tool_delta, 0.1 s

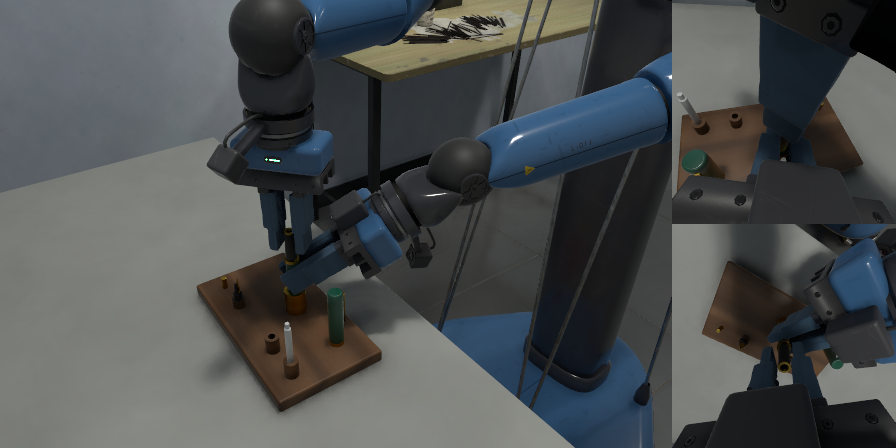R -61 351 521, 0 100 0, 96 0 -29, 20. L -59 404 521, -85 50 -15, -17 0 99, 13. Base. Camera 473, -2 54 84, 100 3 0

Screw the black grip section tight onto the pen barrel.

R500500500500500489500 L500500501500500500487 B500500500
